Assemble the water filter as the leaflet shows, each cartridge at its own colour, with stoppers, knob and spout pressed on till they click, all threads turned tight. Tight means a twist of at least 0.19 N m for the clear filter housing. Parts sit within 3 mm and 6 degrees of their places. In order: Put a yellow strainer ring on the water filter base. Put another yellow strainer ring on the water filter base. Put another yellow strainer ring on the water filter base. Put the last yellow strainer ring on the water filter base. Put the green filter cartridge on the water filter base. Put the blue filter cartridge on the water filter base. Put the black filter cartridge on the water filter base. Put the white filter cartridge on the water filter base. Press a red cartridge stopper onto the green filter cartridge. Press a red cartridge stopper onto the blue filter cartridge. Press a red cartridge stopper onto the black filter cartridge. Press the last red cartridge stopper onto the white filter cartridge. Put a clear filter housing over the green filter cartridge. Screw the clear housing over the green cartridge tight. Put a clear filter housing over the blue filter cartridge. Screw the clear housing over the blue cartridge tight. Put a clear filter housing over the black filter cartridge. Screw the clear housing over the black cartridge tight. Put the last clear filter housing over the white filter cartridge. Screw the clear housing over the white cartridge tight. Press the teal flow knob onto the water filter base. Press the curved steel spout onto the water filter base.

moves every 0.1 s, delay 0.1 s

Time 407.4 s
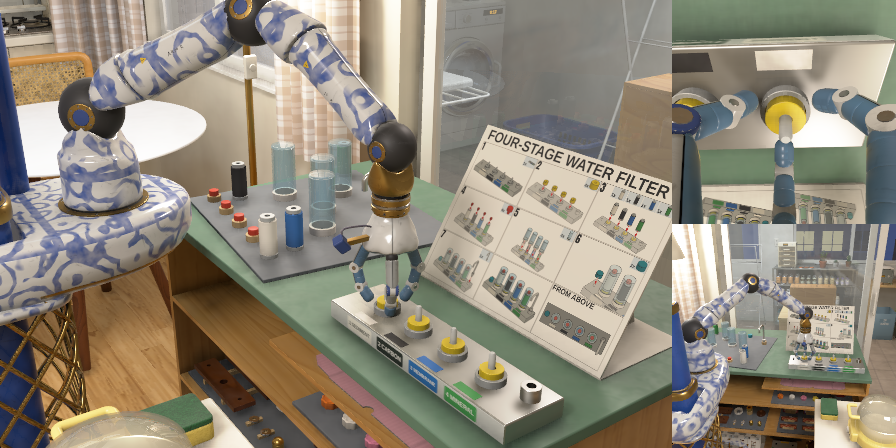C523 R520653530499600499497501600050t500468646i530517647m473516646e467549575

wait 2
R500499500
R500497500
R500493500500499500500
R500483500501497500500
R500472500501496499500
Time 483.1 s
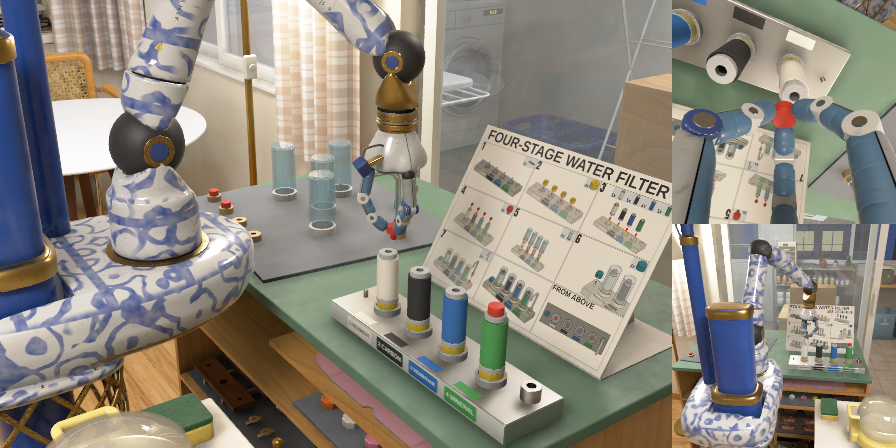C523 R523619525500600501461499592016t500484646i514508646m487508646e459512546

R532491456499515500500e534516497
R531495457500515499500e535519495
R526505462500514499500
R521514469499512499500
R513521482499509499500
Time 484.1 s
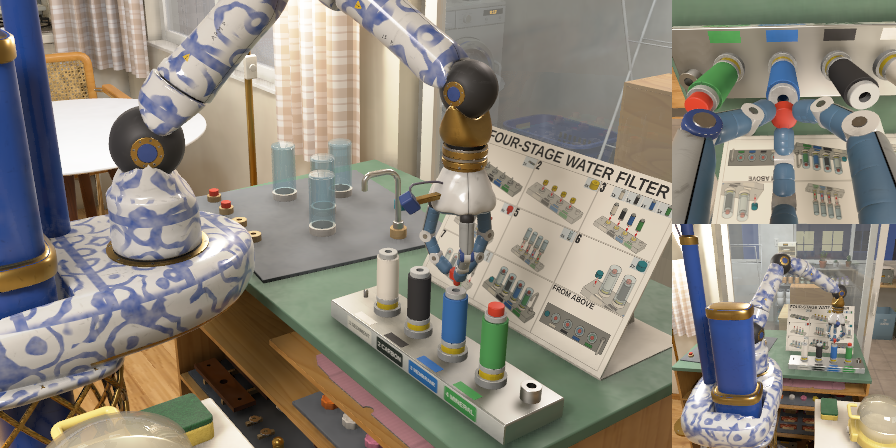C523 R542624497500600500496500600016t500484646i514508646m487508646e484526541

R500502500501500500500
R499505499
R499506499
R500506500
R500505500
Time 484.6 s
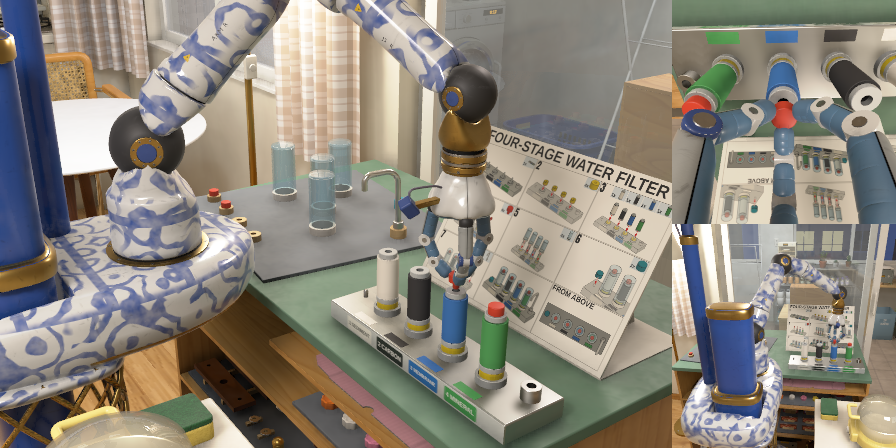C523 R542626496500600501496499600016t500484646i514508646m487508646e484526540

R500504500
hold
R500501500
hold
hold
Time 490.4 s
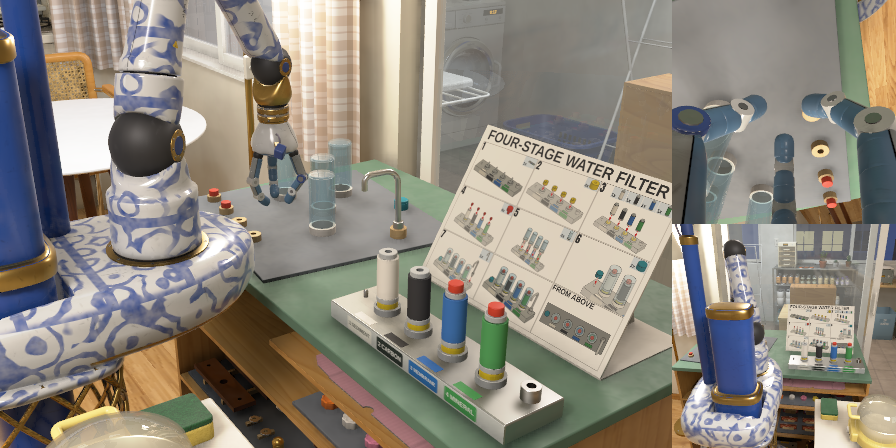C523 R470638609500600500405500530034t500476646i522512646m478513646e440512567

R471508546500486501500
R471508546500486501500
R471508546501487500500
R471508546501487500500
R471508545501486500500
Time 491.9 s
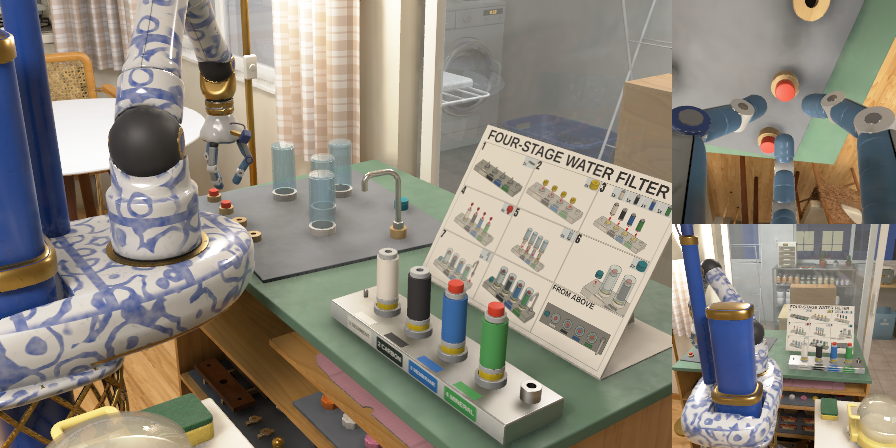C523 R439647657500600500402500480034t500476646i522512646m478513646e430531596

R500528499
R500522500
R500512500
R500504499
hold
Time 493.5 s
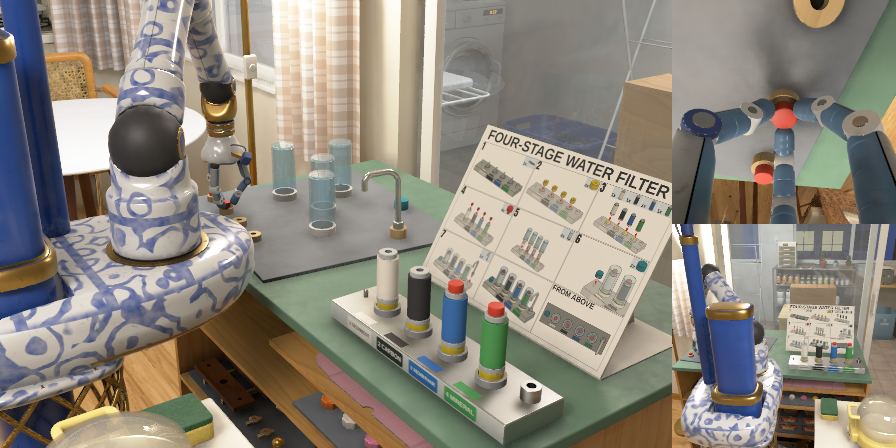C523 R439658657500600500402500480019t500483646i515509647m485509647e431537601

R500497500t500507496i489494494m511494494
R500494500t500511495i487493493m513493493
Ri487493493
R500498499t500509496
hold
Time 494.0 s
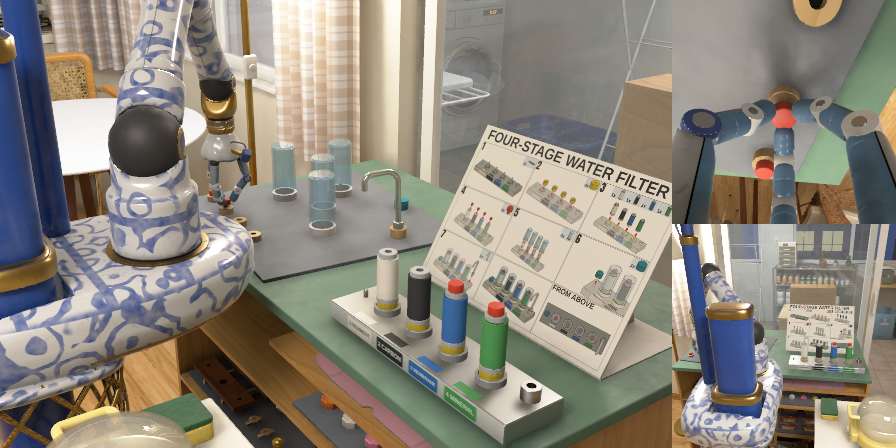C523 R439657657500600500402500480016t500484646i514508646m486508646e431536600

hold
R503489496500502500500
R507478490500505500500
R515475478500509500500
R522480468500512500500e505476475
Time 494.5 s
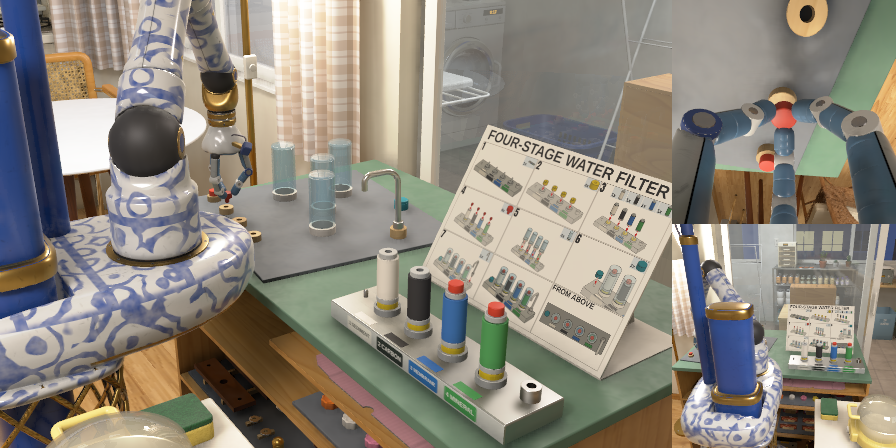C523 R441651654500600501401500485016t500484646i514508646m486508646e431532597

R527485460500514501500e506477474
R529487456499515501500
R530488456499515500500
R531490456499516500500
R530490455499516500500
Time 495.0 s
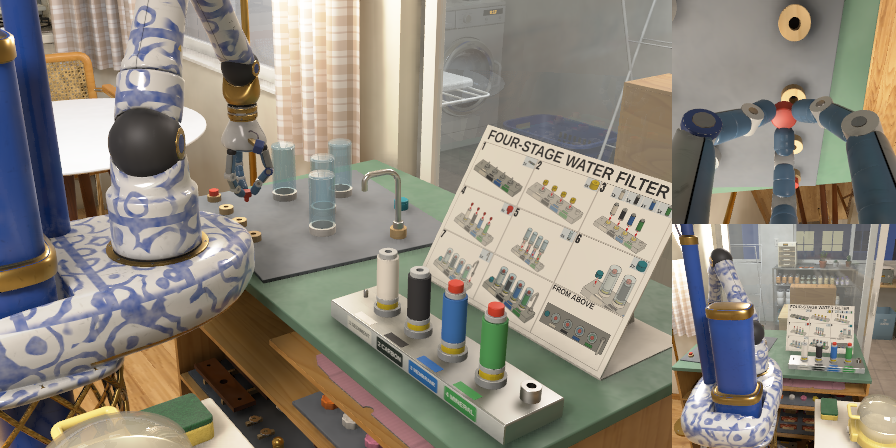C523 R455643632500600501401499511016t500484646i514508646m486508646e435520583

R530490455499515500500
R530490455499515500500
R530490456499516500500
R530490456499516500500
R530490456499515500500
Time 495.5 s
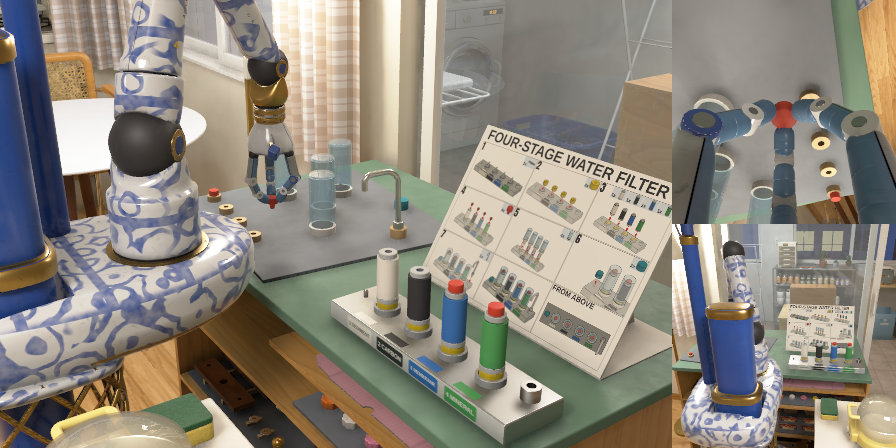C523 R470638608499600502408499539016t500484646i514508646m486508646e440512568

R530490455499515500500
R530490455499515500500
R531490456499515500500
R531490456498515499500
R531491456498516499500e502498488
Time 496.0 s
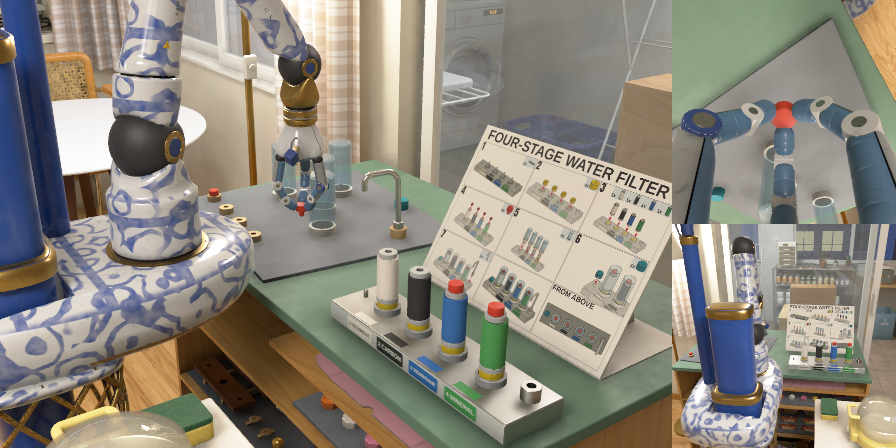C523 R486633584499600502422498563016t500484646i514508646m486508646e442508554

R531491456499516500500e503499491
R531490456499515500500e505499492
R531490456499515500500
R531490456499515500500
R532490455499515499500
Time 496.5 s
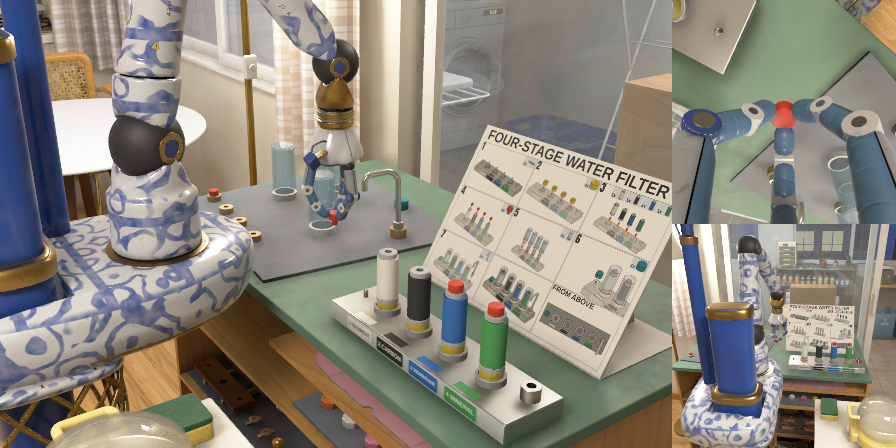C523 R501627560499600502443498582016t500484646i514508646m486508646e444507548

R532490455499516499500
R531490456499516500500
R531490456498515500500
R531490456498515500500i488492493
R531491456499515500500
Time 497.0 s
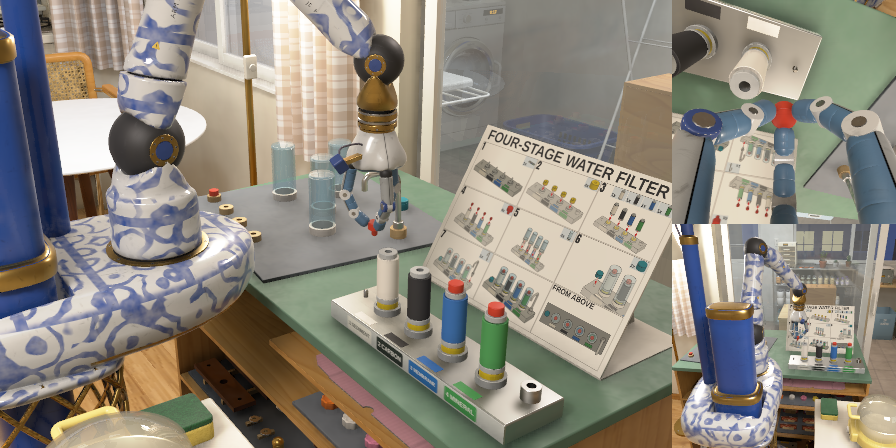C523 R515623538499600501466499594016t500484646i514508646m486508646e453509547

R530493456500515499500e529512503
R527497460499514499500
R523502467499512499500
R516510478499508499500
R508516488500505500500
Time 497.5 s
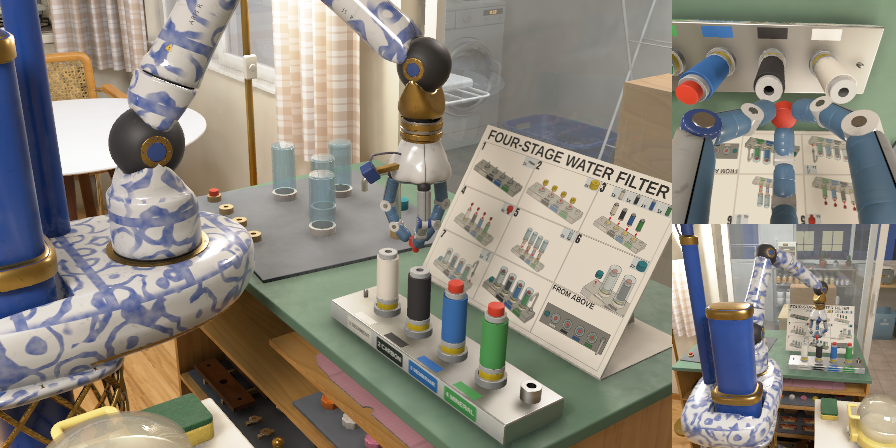C523 R530621515499600501493499600016t500484646i514508646m486508646e468516548

R502512496
hold
hold
R500500501499500499500
hold
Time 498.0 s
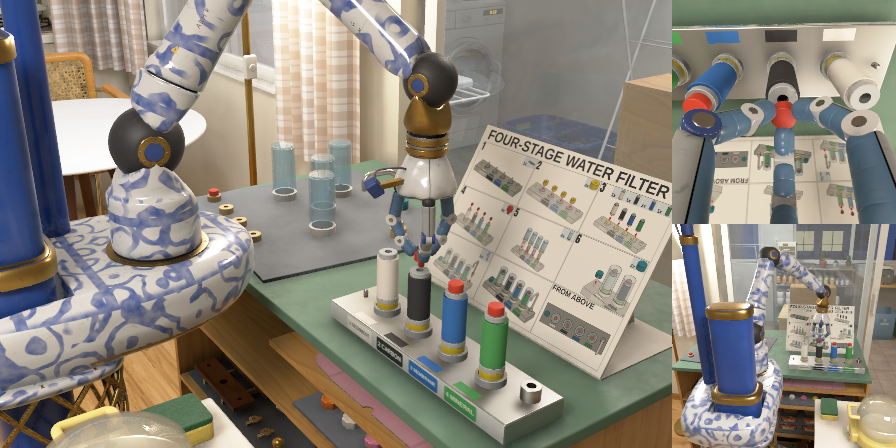C523 R531625513499600501496499600016t500484646i514508646m486508646e472518547

hold
R499501499
R498503498
R498504498
R499504499
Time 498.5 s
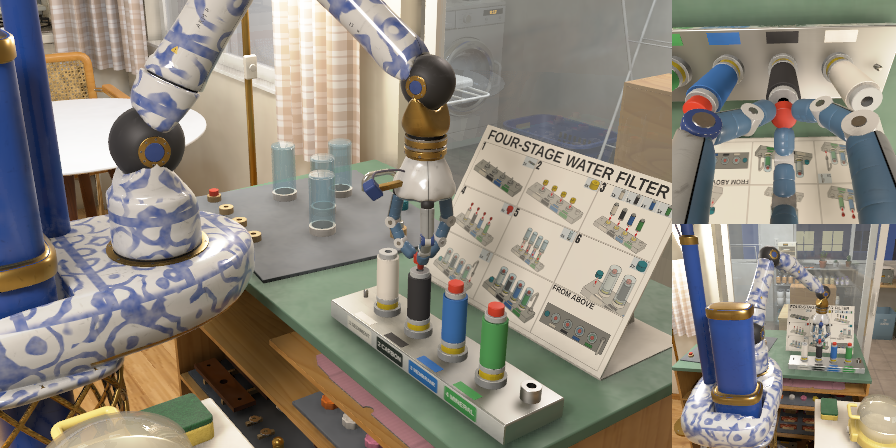C523 R531625513500600500496500600016t500484646i514508646m486508646e472518547

R500504500
R500503500
hold
hold
R499500500
hold
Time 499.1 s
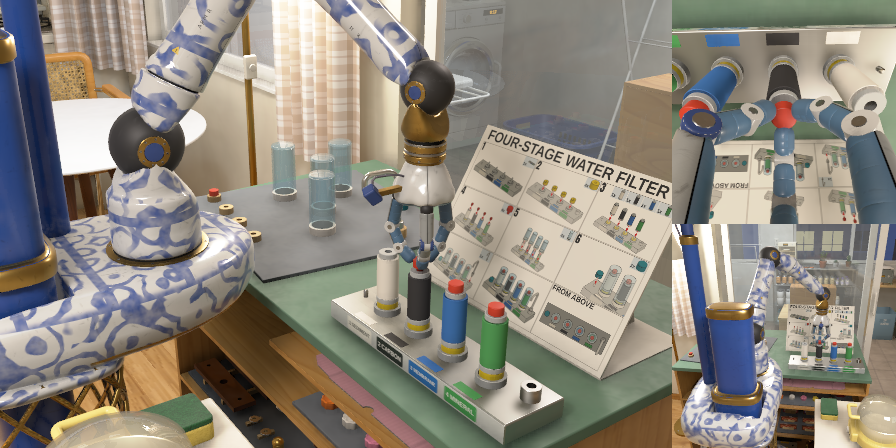C523 R531627513500600500496500600016t500484646i514508646m486508646e473519547

R500500500t500511495i485491492m514492492
R500502500t500516491i479488486m521488486
R500504500501500500500t500517491i478487486
R500506500m521488486
R500507500
R500508500
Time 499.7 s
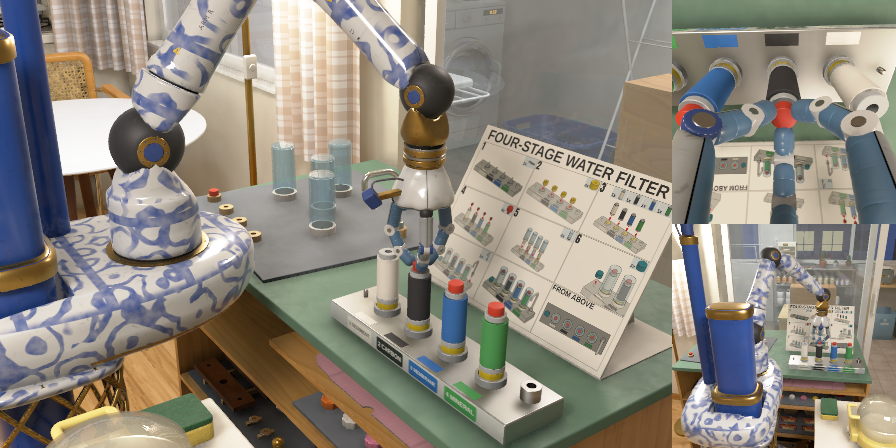C523 R531629513500600501496499600015t500484645i514507646m487508645e474519547

R500509500
R500511500
R500512501
R500512501
R500511501
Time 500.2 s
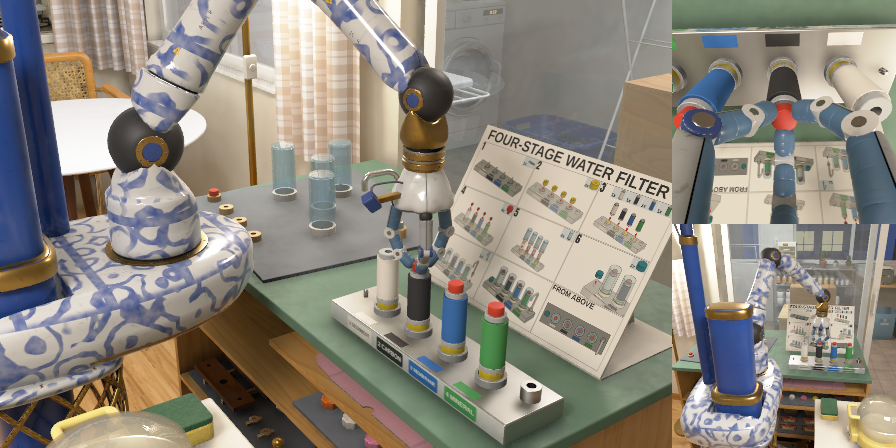C523 R531630513500600501496499600015t500485645i514508645m487508645e475519547

R500504501
R500497500
R500495500
R500494500i477487485m521487486
R500495501
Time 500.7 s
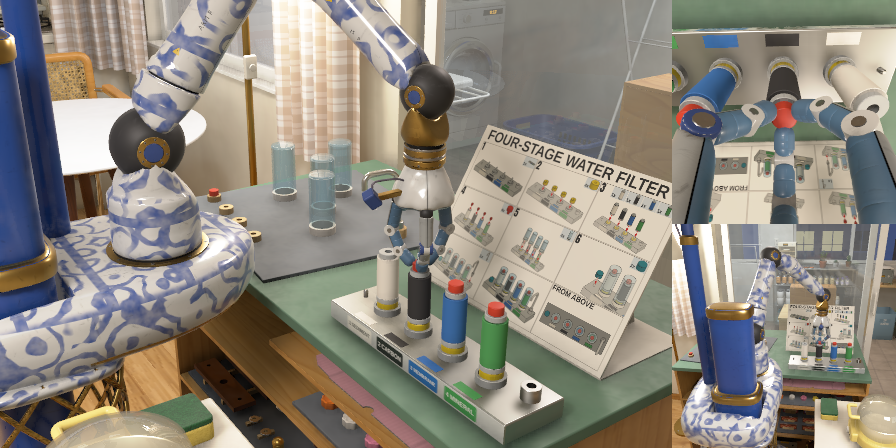C523 R531628513500600501496499600015t500484645i514508646m487508645e474519547

hold
hold
hold
R500503500t500509496i488493494m511494494
R500505500t500501500i499500500m501500500
Rt500499500i501500500m499500500
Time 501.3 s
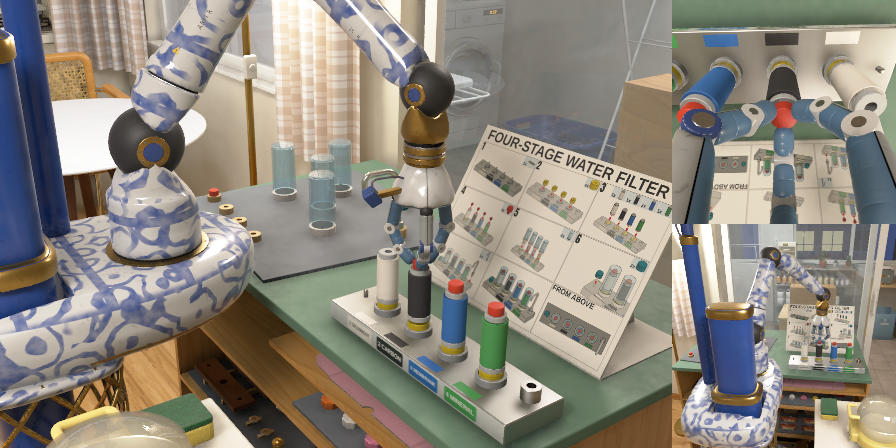C523 R531628513500600501496499600016t500484645i514508646m486508645e473519547

R500501500t500498500i501501500m499500500
Rt500498499i501501499m499500499
R500500500t500498499i502501499m498501499
R500497500t500494500i506503500m495503500
R499494500t500494501m495503501
R496486505500497500500m496503501
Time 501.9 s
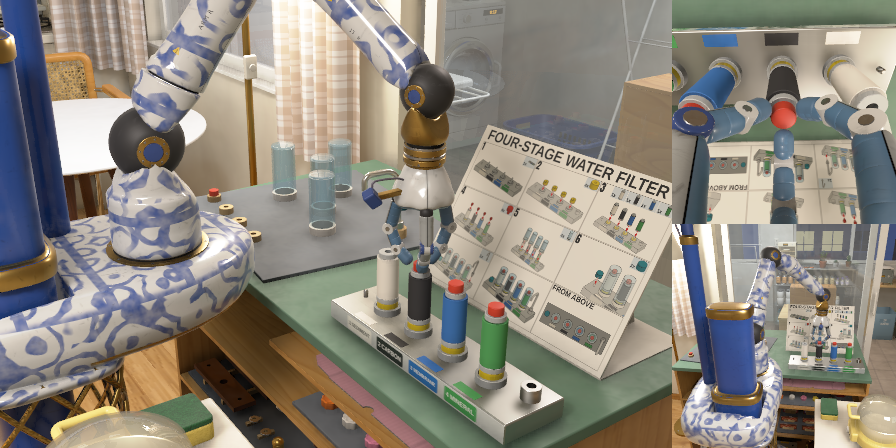C523 R531628513500600501496499600027t500478645i519510646m482510645e474519547

R491479513500493500500t500498501e479489504
R483481526500489500500
R477489537500488500500i500501500
R473497542500487500500
R470503545500486501500
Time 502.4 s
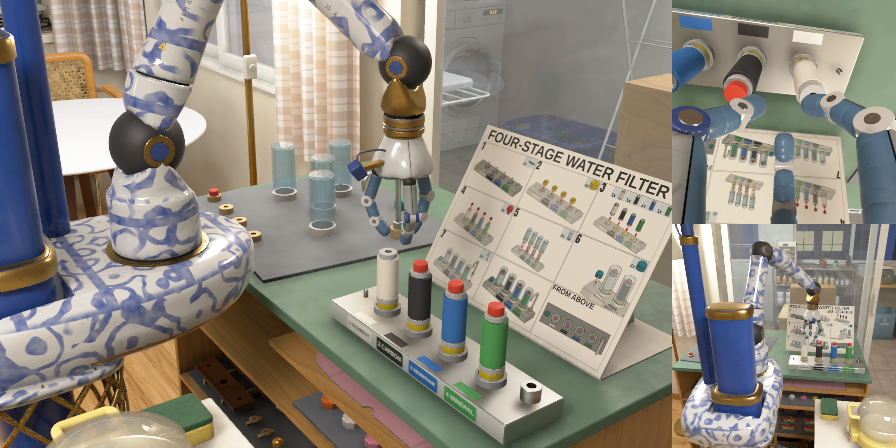C523 R524621523500600501482499598033t500475646i521512646m479512646e461513548

R470507546500486501500m499500500
R470508546500486501500
R470508545500486500500
R469508545501486500500
R469508546501486501500
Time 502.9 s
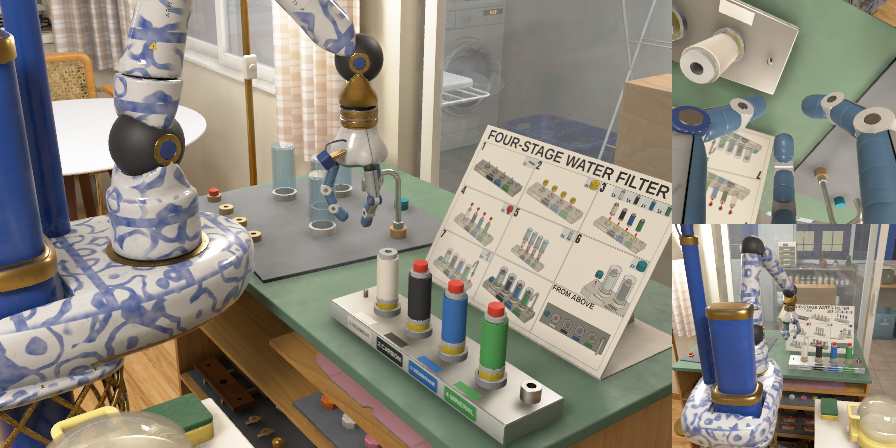C523 R508624550501600500455500590034t500475646i521513646m478512646e447508546

R470507546500486501500
R470508546500486501500
R470508545501486501500
R470508545501486500500
R471507546501486500500
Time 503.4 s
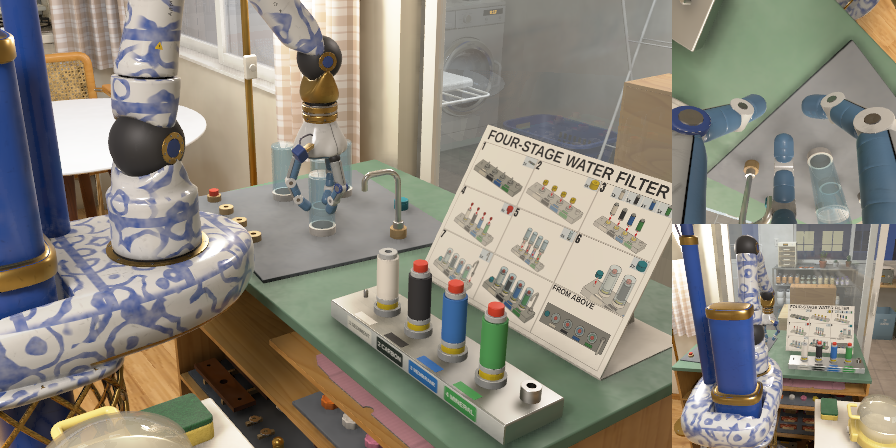C523 R492629575500600500434500575034t500475646i521513646m478512646e442507549

R470507546501486501500e495503520
R471508546501486501500
R471508547501486500500
R471508546501486500500
R471508546501486501500
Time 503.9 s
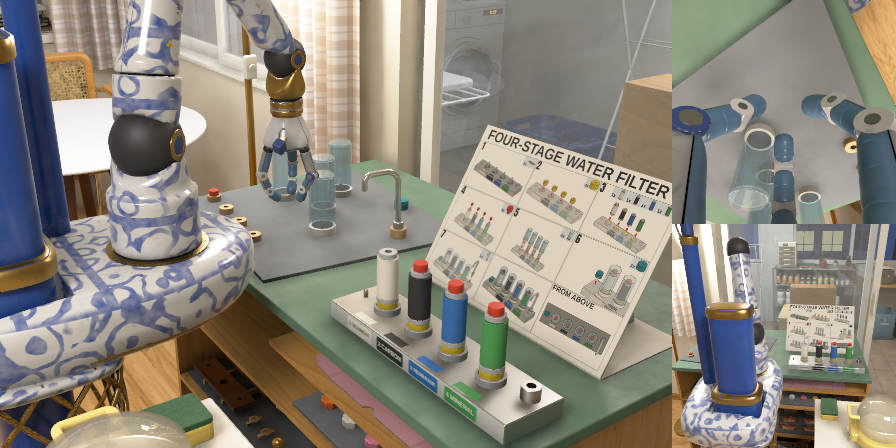C523 R477633600501600500417501555034t500475646i521513646m478512646e439509559

R471508547501486501500
R470508547501486501500
R470508547501486501500e491512528
R471508546501486500500
R471508547501486500500
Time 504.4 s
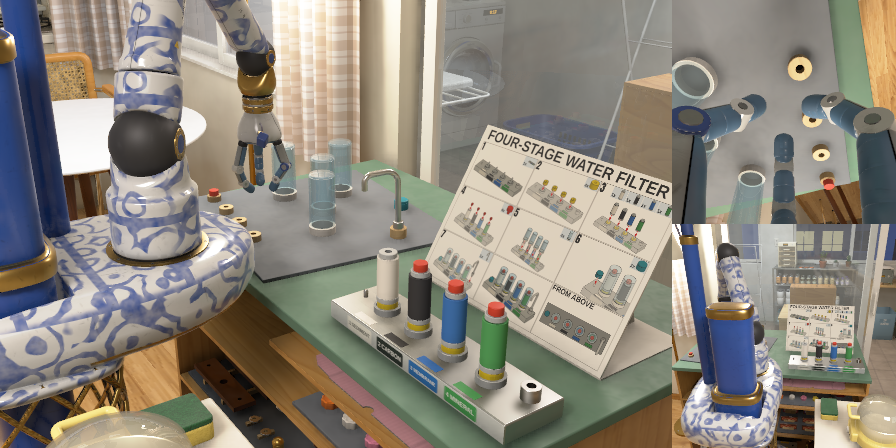C523 R461637625500600500405500532034t500475646i521513646m478512646e436514573

R471508547501486501500
R471508547501486501500
R471509547501486500500
R471509547501486500500e489523528
R471508547501486501500e488525527
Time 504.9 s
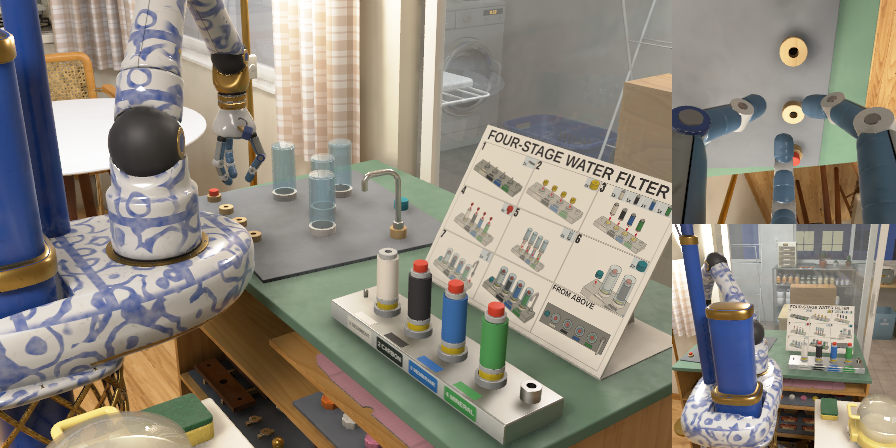C523 R446642650500600500400500507034t500475646i521513646m478512646e432524588

R472508546501487501500
R474508542501488500500
R477507537502489500500
R482505530502491500500
R487504523501493501500
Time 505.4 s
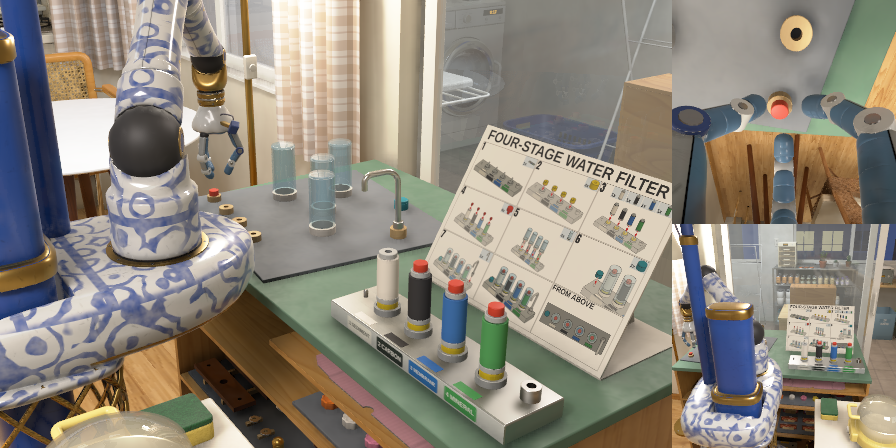C523 R432645671500600500401500484034t500475646i521513646m478512646e427538602

R493502513
R498501504501499500500
hold
R501499500
R501502501
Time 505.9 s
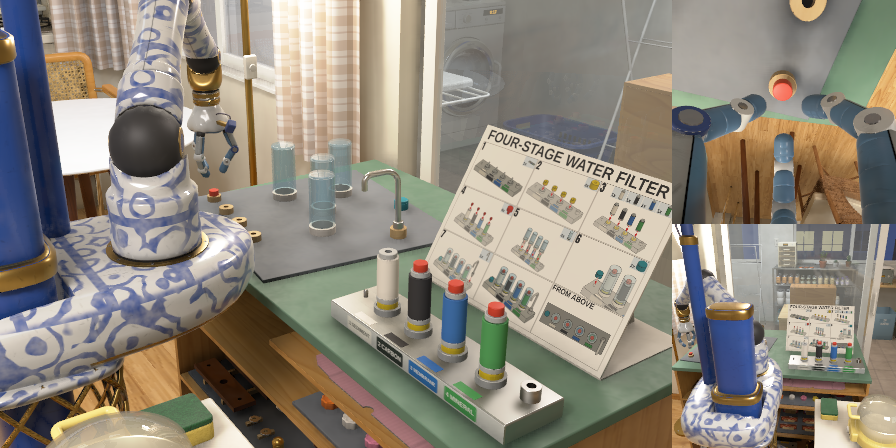C523 R429646676500600500402500479034t500475646i521513646m478512646e426543605

R501513500
R501525499
R501528500
R501523500
R501513499
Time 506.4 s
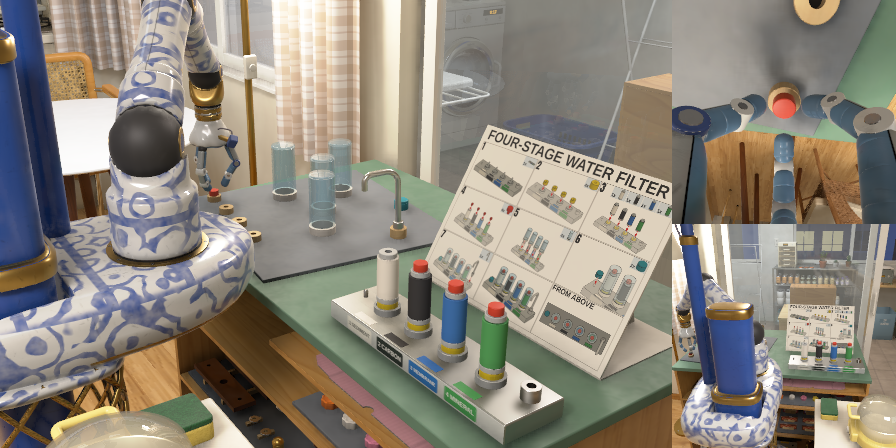C523 R429655676500600500402500479034t500475646i521513646m478512646e427547608

hold
hold
hold
R499501500t500504500i496497500m503498500
hold
Rt500505500m503498500
